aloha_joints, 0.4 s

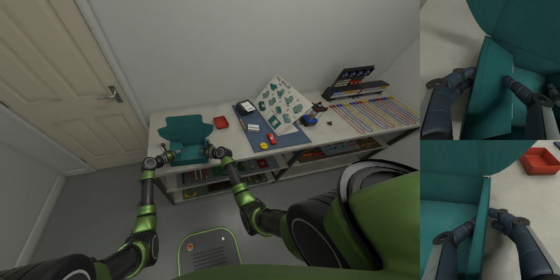R joints -5 7 82 46 -51 52, 675 -116 27, 79 -3 -62, 6 -99 12, 10, tips 0 -21 144, 12 4 147, -12 9 144. L joints 0 5 88 62 -58 61, 656 113 64, 71 -17 -68, 1 -97 24, 49, tips 0 31 145, 12 -32 146, -12 -37 146. Torso joints 644. Base. Head -12 52. Camera 104 -15 843, 60 -13 -79, -21 -98 0
[-0.004, 0.093, 1.538, 1.080, -1.014, 1.064, 0.39, 0.000, 0.031, 0.145, 0.012, -0.032, 0.146, -0.012, -0.037, 0.146, -0.096, 0.124, 1.423, 0.806, -0.888, 0.899, 0.08, 0.000, -0.021, 0.144, 0.012, 0.004, 0.147, -0.012, 0.009, 0.144, 0.644, 0.000, 0.000, 0.000, -0.208, 0.906]

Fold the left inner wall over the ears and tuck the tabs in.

[-0.024, 0.214, 1.396, 0.911, -1.084, 1.036, 0.05, 0.000, 0.010, 0.138, 0.012, -0.012, 0.141, -0.012, -0.017, 0.142, -0.099, 0.122, 1.401, 0.822, -0.870, 0.863, 0.00, 0.000, -0.018, 0.144, 0.012, -0.009, 0.142, -0.012, 0.009, 0.144, 0.644, 0.000, 0.000, 0.000, -0.206, 0.907]
